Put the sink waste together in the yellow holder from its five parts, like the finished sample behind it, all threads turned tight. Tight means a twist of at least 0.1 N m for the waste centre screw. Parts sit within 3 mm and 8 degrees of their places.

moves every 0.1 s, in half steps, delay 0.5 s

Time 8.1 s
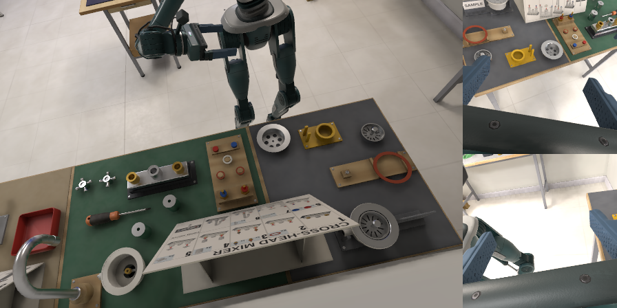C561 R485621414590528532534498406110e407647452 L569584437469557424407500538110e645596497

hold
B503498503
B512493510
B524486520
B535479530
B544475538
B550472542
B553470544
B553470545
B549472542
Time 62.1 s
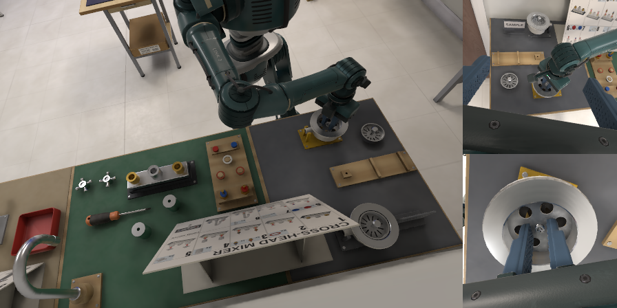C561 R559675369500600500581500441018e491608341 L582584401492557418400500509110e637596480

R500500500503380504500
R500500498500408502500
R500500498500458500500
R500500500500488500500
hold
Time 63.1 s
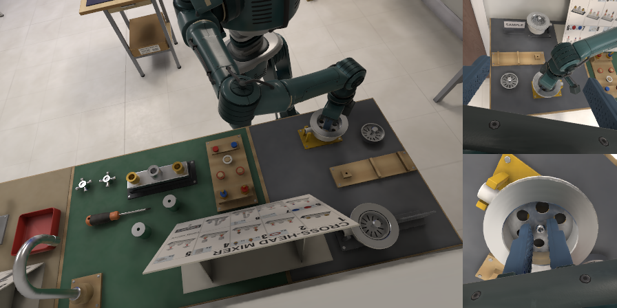C561 R559675369500600500552500585018e492605341 L581584401492557418400500509110e637596480

R500500500500526500500
R500500500500574498497
R500500500498608498500
R500500500498616498500e500500500
R500500500500618498500
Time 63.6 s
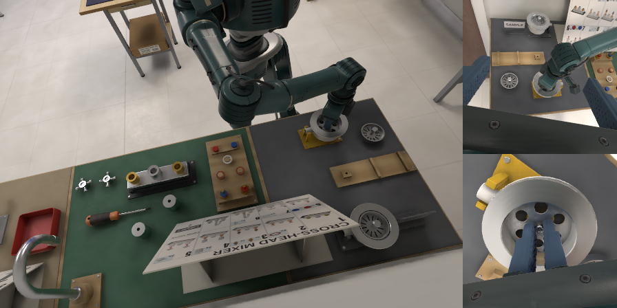C561 R559675370500600500552500585010e492605341 L582584401492557418400500509110e637596480

R500500500499618496500
R500500500497618496500
R500500500498620498500
R500502500500620498500
R500502500499620496500
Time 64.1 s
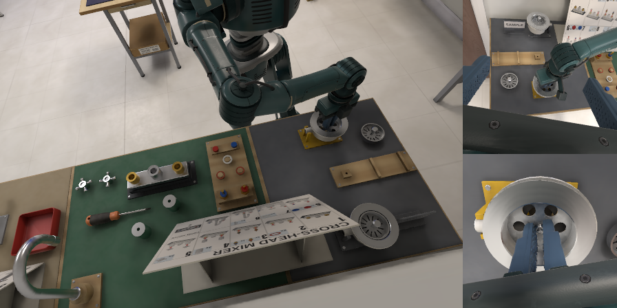C561 R559675370500600499598501521010e492606341 L582584401492557418400500509110e637596480

R500502500497616496500
R500502500498618498500
R500502500498618498500
R500502500498620498500
R500502500498618498500
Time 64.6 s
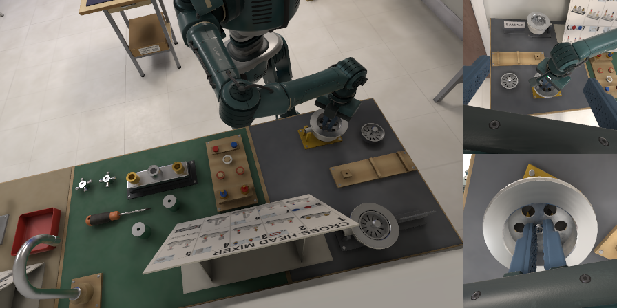C561 R559675369500600500561500421010e491609341 L582584401492557418400499509110e637596480

R500502500500620498500e498508500
R500502500497618496500
R500502500498618498500
R500502500500620498500
R500502502500618498500
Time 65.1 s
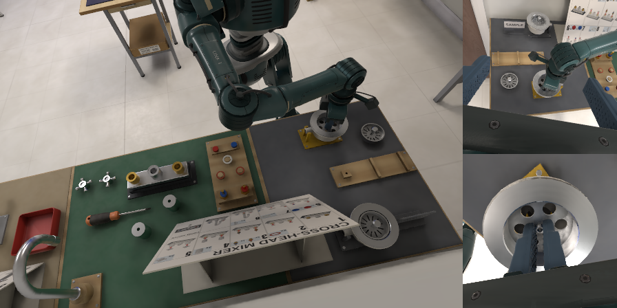C561 R559675369500600500455500411010e490613341 L581584401492557418400500509110e637596480

R500502502498618498500
R500502500498618498500
R500502500498592498509
R500502500500544498500
hold
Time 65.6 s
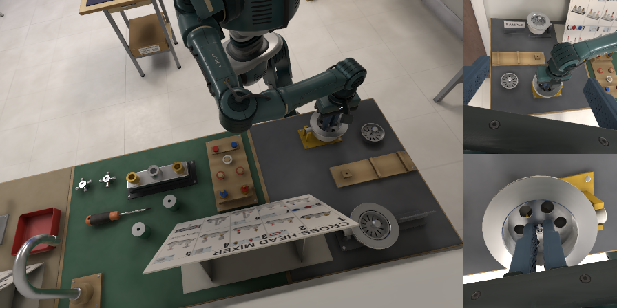C561 R559675369500600500400500501010e490616342 L582584401492557418400500509110e637596480

R500500500500500500500
R500500502500474502500
R500500500500426502500
R500500500502392502500
R500498500502382502500
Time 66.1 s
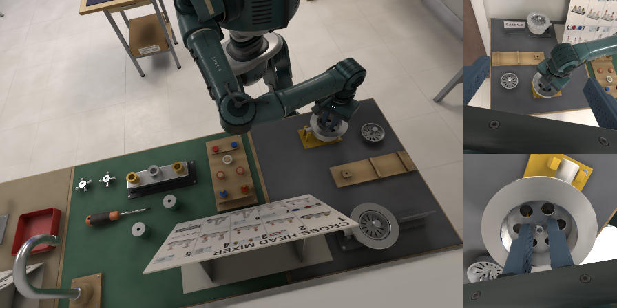C561 R559676369500600500428501569019e489619342 L582584401492557418400499509110e637596480

R500498500502382502500
R500500500502382502500
R500500498500382502500
R500500500500380502500
R500500500502380502500
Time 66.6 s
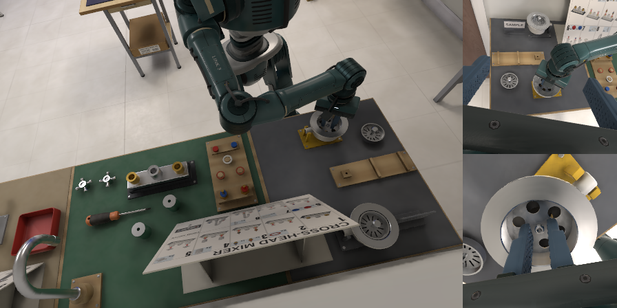C561 R559676369500600500402500518019e490616342 L581584401492557418400500509110e637596480

R500500500502382502500
R500500500502382502500e502482498
R500498500500382502500
R500500500500380502500
R500500500503382504500
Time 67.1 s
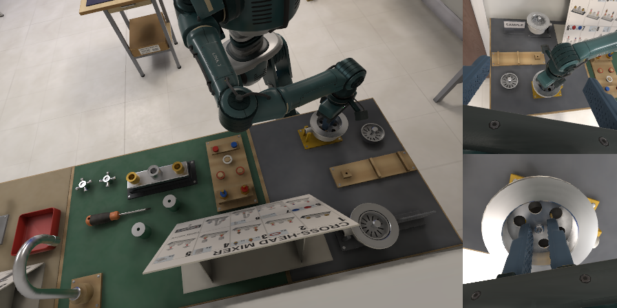C561 R559676369500600500441500419019e490613341 L581584401492557418400500509110e637596480

R500500500503382504500
R500500500502382502500
R500500500500382502500
R500498500500382502500
R500498500502380502500
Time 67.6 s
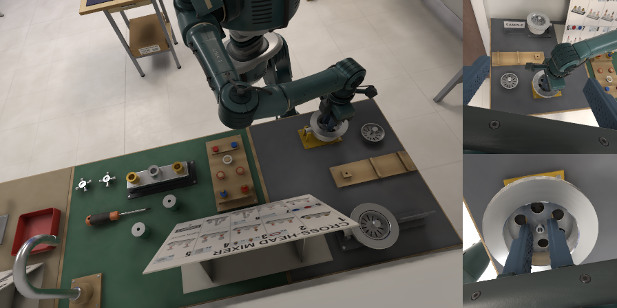C561 R559676370500600500547500412019e491609341 L581584401492557418400500509110e637596480

R500500500503380504500
R500500500501382504500
R500500500500382502500
R500500500502408502500
R500500500500456502500
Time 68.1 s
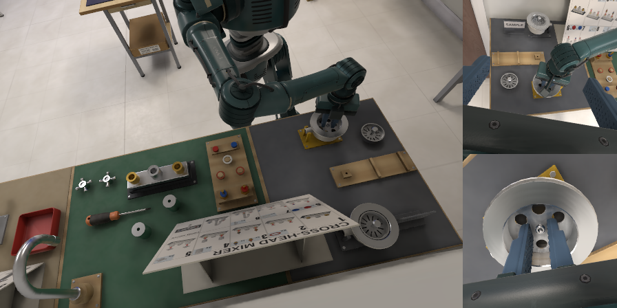C561 R559675370500600499600500504019e492606341 L582584401492557418400499509110e637596480

R500500500500488500500
hold
hold
R500500500500502500490
hold
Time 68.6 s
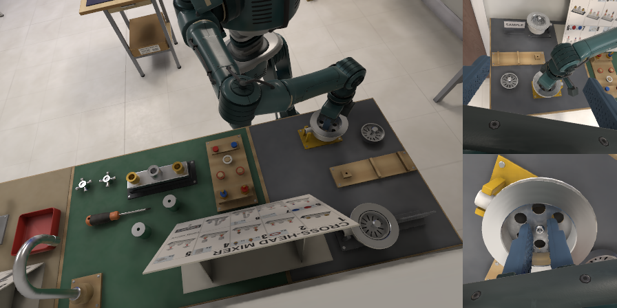C561 R559676370500600500554500584019e492605341 L581584401492557418400500509110e637596480

R500500500500500500500
hold
R500500500500526500500
R500500500500574498500
R500500500498608498500e500500500
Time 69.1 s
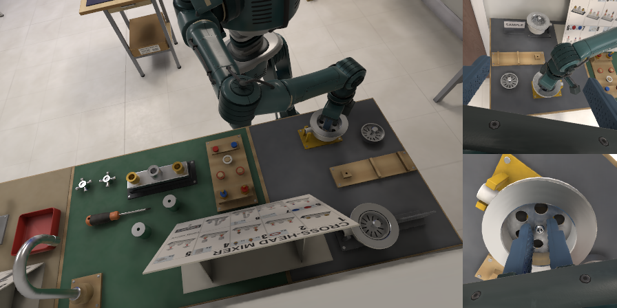C561 R559676370500600500553500585011e492605341 L582584401492557418400500509110e637596480

R500500500498618498500
R500500500500618498500
R500500500499620496500
R500502500497618496500
R500502500498618498500
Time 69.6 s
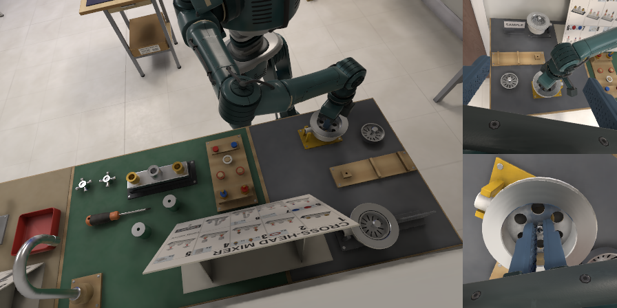C561 R559676370500600500579500561010e492605341 L582584401492557418400499509110e637596480

R500502500500620498500
R500502500499620496500
R500502500498618498500
R500502500498618498500
R500502500498618498500
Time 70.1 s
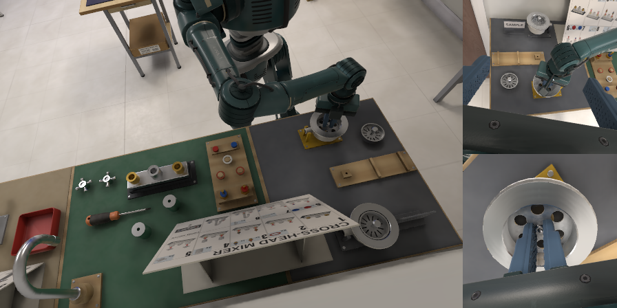C561 R559676370500600500590500456010e491608341 L581584401492557418400500509110e637596480

R500502500499620496500e498508500
R500502502500616498500
R500502502500618498500
R500502502498618498500
R500502500498618498500
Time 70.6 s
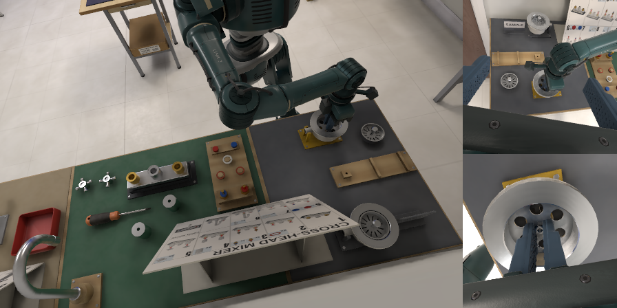C561 R559676369500600500498500400010e491611341 L582584401492557418400499509110e637596480

R500502502498618498500
R500502502499618496500
R500502502499616496500
R500502500500618498500
R500502500500592500508
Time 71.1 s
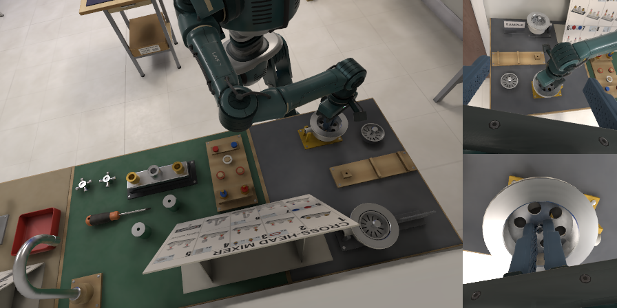C561 R559676369500600500409500458010e490614342 L581584401492557418400500509110e637596480

R500502500500546500500
hold
hold
R500500500500472500500
R500500500500424500500
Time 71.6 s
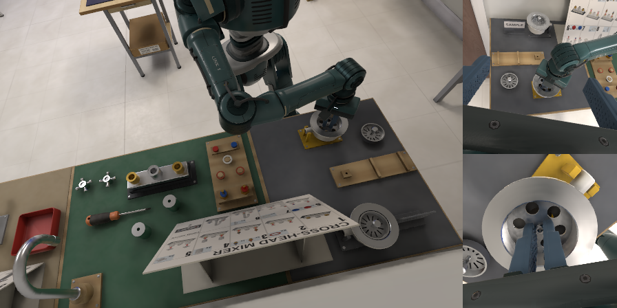C561 R559676369500600500421500561010e489619342 L581584401492557418400500509110e637596480

R500500500500392502500
R500498500500384502500
R500498500502382502500
R500500500503380504500
R500500498500382502500e504480497
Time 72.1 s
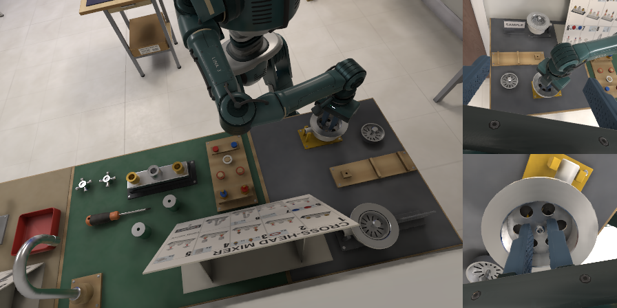C561 R559676369500600500418500557018e489618342 L582584401492557418400500509110e637596480

R500500500502382502500
R500498500502382502500
R500500500502382502500
R500500500500380502500
R500500500500380502500
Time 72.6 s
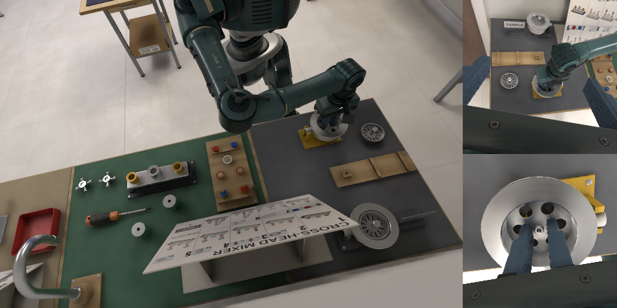C561 R559676369500600500412500453018e490614341 L581584401492557418400500509110e637596480

R500500500502382502500
R502500500502382502500
R500500500500382502500
R500498500501382504500
R500498500503382504500
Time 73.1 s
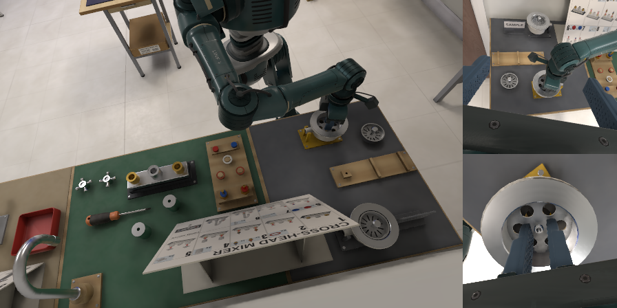C561 R559676369500600500504500400018e491610341 L582584401492557418400500509110e637596480

R500500500502380502500
R500500500500380502500
R500500500500382502500
R500500502503382504500
R500500500503382504500
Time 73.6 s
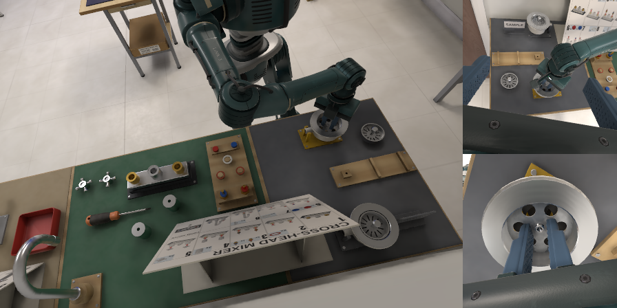C561 R559676369500600500592500460018e492607341 L582584401492557418400500509110e637596480

R500500500500408502500
R500500500500456500500
R500500500500488500500
hold
hold
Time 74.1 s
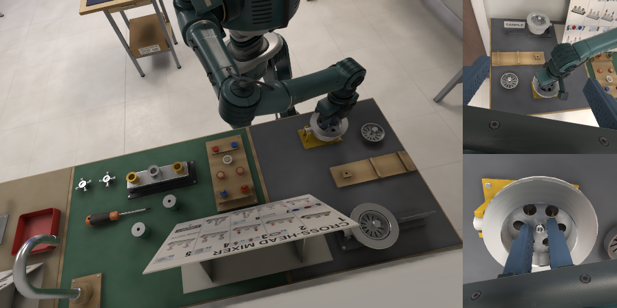C561 R559676370500600500576500565018e492605341 L582584401492557418400500509110e637596480

R500500500500502500491
hold
R500500500500500500500
hold
R500500500500526500500
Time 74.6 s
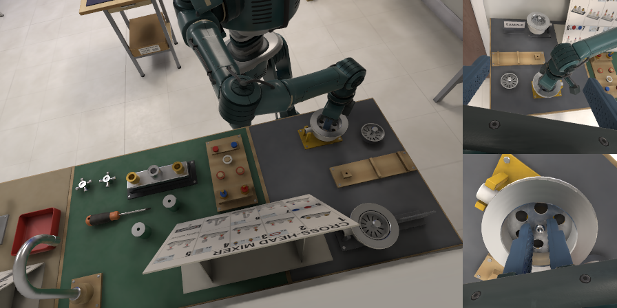C561 R559676370500600500552500585018e492605341 L582584401492557418400500509110e637596480

R500500500500574498497e500500500
R500500500498608498500
R500500498498618498500
R500500500499618496500
R500500500499620496500
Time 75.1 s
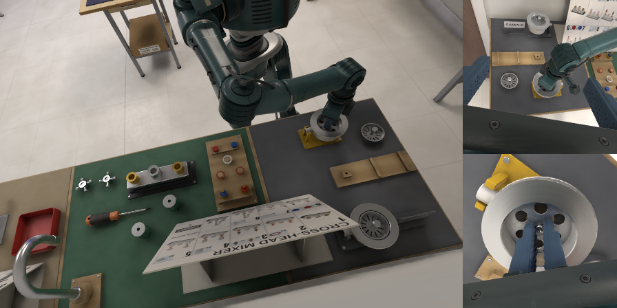C561 R559676370500600500559500581010e492605341 L582584401492557418400500509110e637596480

R500500500500618498500
R500500500498620498500
R500500500498618498500
R500502500497618496500e500502500
R500502500497618496500
